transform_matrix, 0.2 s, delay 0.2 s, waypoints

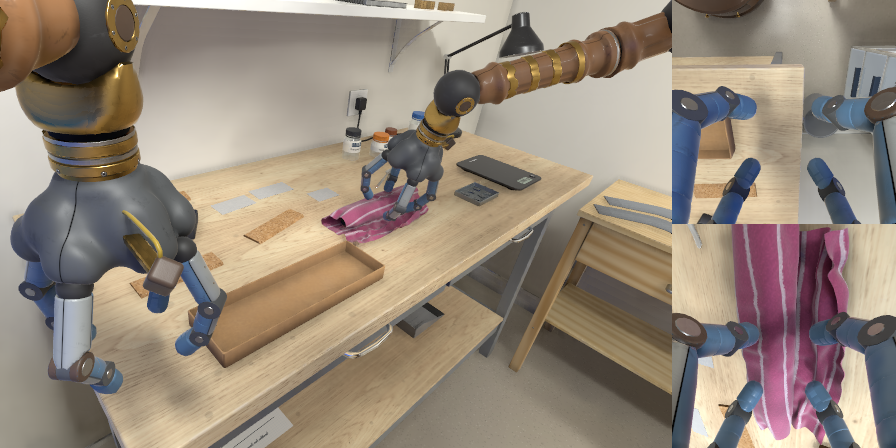R 644 -279 955, 36 0 -93, -66 71 -26, 74, tips 0 -46 179, 47 0 179, 0 47 179, -47 0 179. L 484 332 1049, 0 0 -100, -70 72 0, 80, tips 0 50 179, 49 0 179, 0 -50 179, -50 0 179. Base. Camera 161 407 1367, 59 -63 -51, -68 -72 10
right matrix: -0.663 -0.655 0.361 0.644 -0.704 0.711 -0.002 -0.279 -0.255 -0.256 -0.933 0.955; gripper: 0.074; thumb: 0.000 -0.046 0.179; index: 0.047 0.000 0.179; middle: 0.000 0.047 0.179; ring: -0.047 0.000 0.179
left matrix: -0.715 -0.699 0.000 0.484 -0.699 0.715 -0.002 0.332 0.001 -0.002 -1.000 1.049; gripper: 0.080; thumb: 0.000 0.050 0.179; index: 0.049 0.000 0.179; middle: 0.000 -0.050 0.179; ring: -0.050 0.000 0.179
base: 0.000 0.000 0.000

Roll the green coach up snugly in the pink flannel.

right matrix: -0.706 -0.704 0.081 0.672 -0.706 0.708 -0.003 -0.278 -0.055 -0.059 -0.997 0.975; gripper: 0.073; index: 0.048 -0.001 0.179; middle: 0.000 0.048 0.179
left matrix: -0.715 -0.699 0.000 0.484 -0.699 0.715 -0.001 0.333 0.001 -0.001 -1.000 1.049
